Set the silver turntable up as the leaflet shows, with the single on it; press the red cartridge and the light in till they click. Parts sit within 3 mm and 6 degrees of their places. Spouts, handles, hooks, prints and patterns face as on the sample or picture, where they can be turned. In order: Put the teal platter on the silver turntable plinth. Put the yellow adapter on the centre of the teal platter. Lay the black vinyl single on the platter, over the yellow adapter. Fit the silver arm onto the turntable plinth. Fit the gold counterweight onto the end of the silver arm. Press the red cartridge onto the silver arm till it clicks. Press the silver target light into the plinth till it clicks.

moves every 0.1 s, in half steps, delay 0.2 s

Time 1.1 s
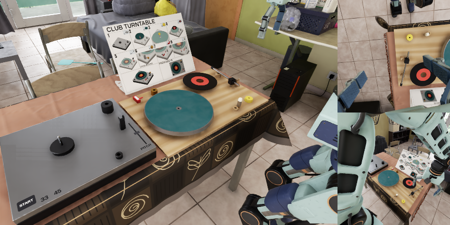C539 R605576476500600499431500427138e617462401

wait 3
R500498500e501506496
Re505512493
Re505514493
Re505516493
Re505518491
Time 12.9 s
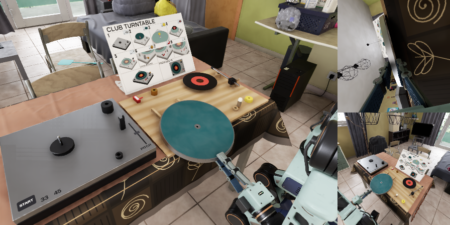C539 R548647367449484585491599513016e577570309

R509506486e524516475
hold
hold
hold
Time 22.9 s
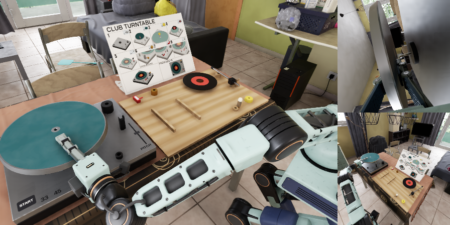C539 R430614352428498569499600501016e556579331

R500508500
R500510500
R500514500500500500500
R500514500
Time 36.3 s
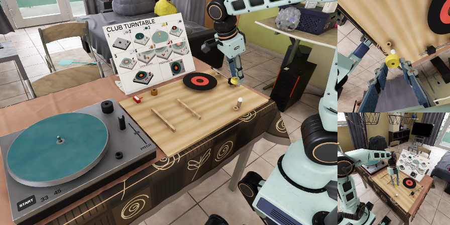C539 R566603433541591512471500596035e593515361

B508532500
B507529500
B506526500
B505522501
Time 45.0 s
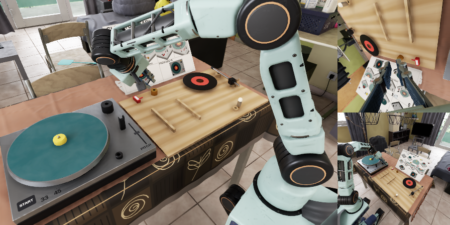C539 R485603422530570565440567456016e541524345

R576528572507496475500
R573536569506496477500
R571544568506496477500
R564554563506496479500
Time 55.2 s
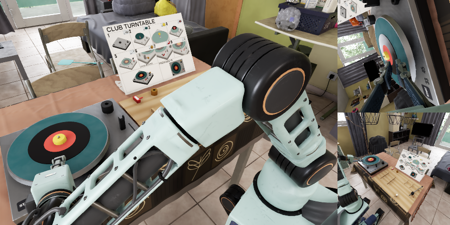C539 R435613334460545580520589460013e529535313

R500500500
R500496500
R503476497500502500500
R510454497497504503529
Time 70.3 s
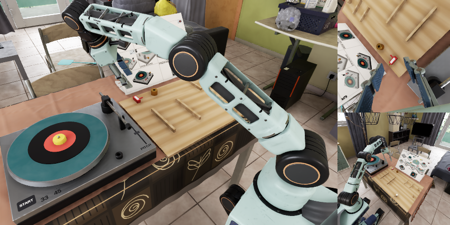C539 R462606433536587534516530406056e515554368

R526536539498458463500
R526548541497460461500
R526558539495464460500
R526564539495472466500
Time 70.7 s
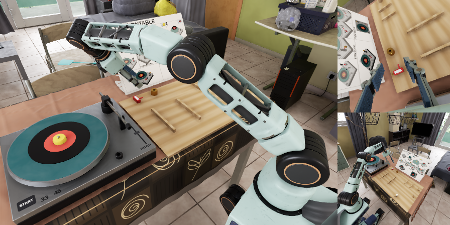C539 R468613442546576546552520417056e513555368

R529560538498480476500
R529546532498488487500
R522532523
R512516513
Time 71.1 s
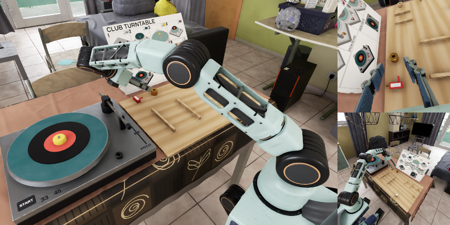C539 R475627451553564555572500431056e511559370

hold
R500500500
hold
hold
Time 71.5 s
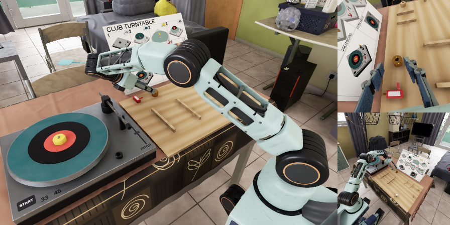C539 R477630454553564556573500431056e512559370

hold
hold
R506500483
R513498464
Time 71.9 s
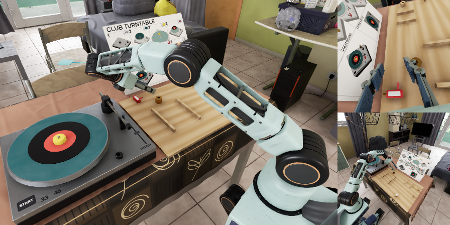C539 R477630454553564555573500431056e512559370

R518496445
R523496436
R520498444
R514498460
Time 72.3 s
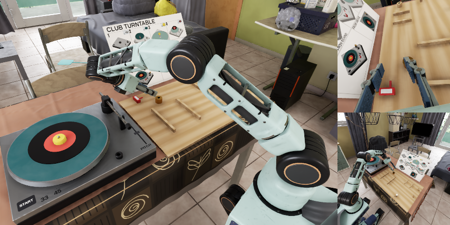C539 R480630445553564556573500431056e515550364

R507500479
hold
hold
hold
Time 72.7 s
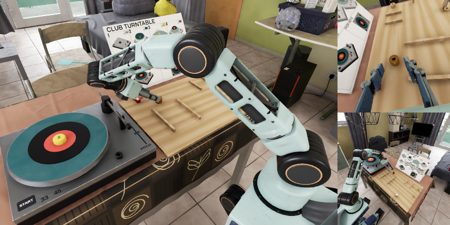C539 R483629438552564556573500431056e517547361

R510512512
R520526522
R526532528
R525530526
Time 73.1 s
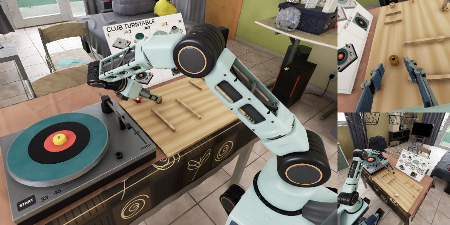C539 R484630438553564556573500431056e517547362

R522524523
R514516514
R506506506
R501502503
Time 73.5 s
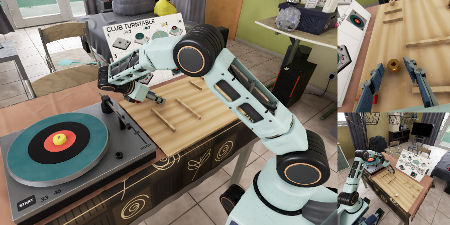C539 R489637444553564555572500431056e517548364

hold
R500500500500500500460
R500500500500500500460
R500500500500500500460
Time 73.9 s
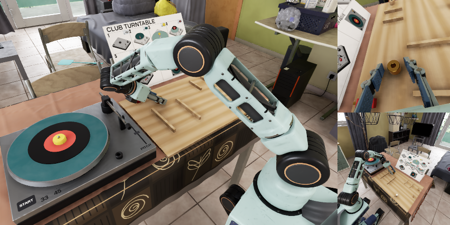C539 R490638445553564556573500431056e517549365

R500500500500500500460
R500500500500500500465
hold
hold
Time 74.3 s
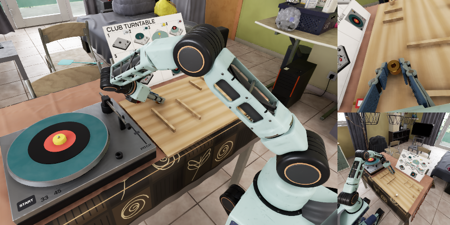C539 R490638445553564556573500431031e517549365

hold
hold
hold
R500480500
R498458499501500503500
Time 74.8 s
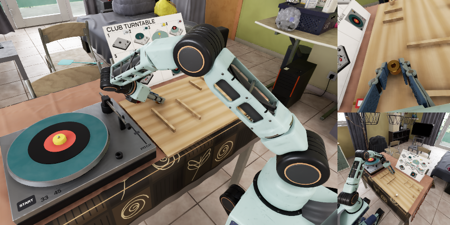C539 R490638445553564556573500431031e517549365

R492434497504504508500
R485424495505508515500
R467430490511514529500
R453446488514522543500
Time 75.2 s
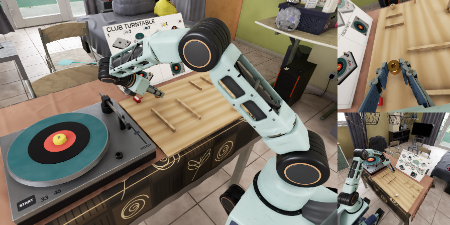C539 R489628444551565556571504430031e520545364

R448462486515526548500
R446472485513528552500
R446476485512528551500
R448478486510528550500
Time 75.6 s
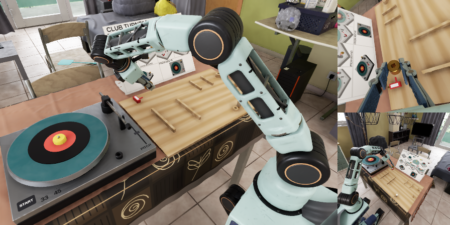C539 R479617442538574555553532421031e524539361

R448480486510528550500
R446482485508528550500
R444482484505530551500
R446482485503532552500
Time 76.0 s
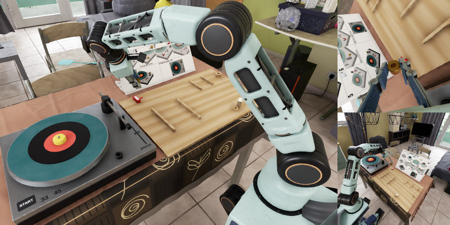C539 R467613438520581555518552416031e527536358

R448484486501530551500
R446482485499530551500
R446484485497530550500
R446486485495530549500
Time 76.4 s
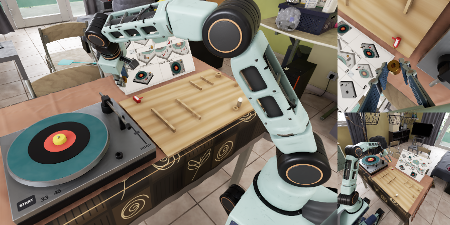C539 R455609435500584554477552418031e530533356

R448486486494532551500
R448488486493530550500
R447494483490530552500
R448502486489530549500e499498480
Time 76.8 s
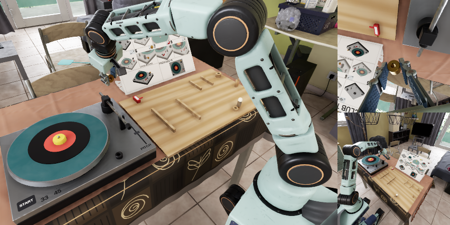C539 R443606432481583553442534426031e532531353

R459518483489524543500
R471534481490518533500
R490542481496510518500
R502544484
